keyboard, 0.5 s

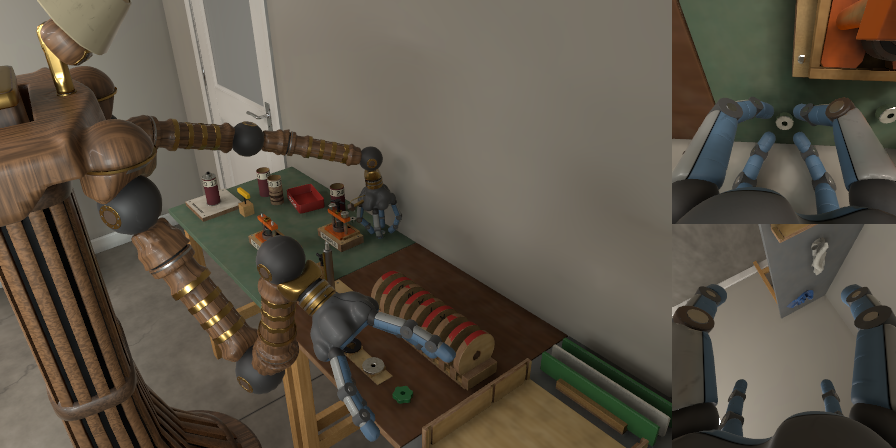R 55 701 670, 66 57 -49, 55 -81 -21, 195, tips 0 -110 179, 109 0 179, 0 109 179, -109 0 179. L 83 1100 1807, 9 100 2, -98 9 16, 46, tips 0 32 179, 34 0 178, 0 -33 179, -34 0 179. Base. Camera 1131, -4 51 86, 100 7 0

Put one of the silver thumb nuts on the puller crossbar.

L> d1 f6 w1 x18 thumb 0 -8 0 index -6 0 0 middle 0 8 0 ring 7 0 0
